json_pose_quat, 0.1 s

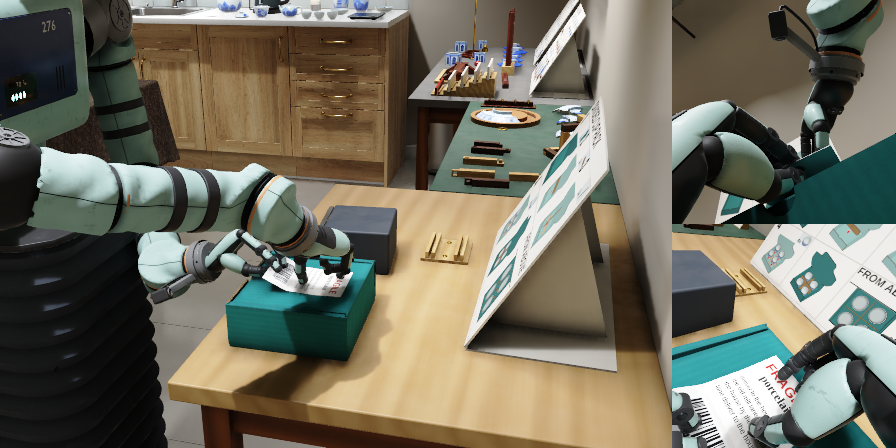R 516 -26 79, -24 40 -88, 86 51 -1, 25, tips 12 13 105, 13 66 105, 5 37 63. L 447 -24 82, 93 -22 -30, -33 -15 -93, 0, tips 13 -35 104, 18 -42 105, 3 -45 105. Base. Camera 781 -904 521, -25 89 -37, 96 26 -1
{"right": {"position": [0.516, -0.026, 0.079], "rotation": [0.211, -0.481, -0.843, -0.117], "gripper": 0.025, "thumb": [0.012, 0.013, 0.105], "index": [0.013, 0.066, 0.105], "middle": [0.005, 0.037, 0.063]}, "left": {"position": [0.447, -0.024, 0.082], "rotation": [0.313, -0.568, 0.570, -0.504], "gripper": 0.000, "thumb": [0.013, -0.035, 0.104], "index": [0.018, -0.042, 0.105], "middle": [0.003, -0.045, 0.105]}, "base": [0.000, 0.000, 0.000]}

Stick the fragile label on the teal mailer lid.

{"right": {"position": [0.516, -0.026, 0.074], "rotation": [0.210, -0.481, -0.843, -0.118], "index": [0.013, 0.065, 0.105], "middle": [0.005, 0.036, 0.062]}, "left": {"position": [0.447, -0.025, 0.082], "rotation": [0.314, -0.568, 0.571, -0.503], "thumb": [0.015, -0.046, 0.100], "index": [0.017, -0.034, 0.101], "middle": [0.003, -0.043, 0.103]}}
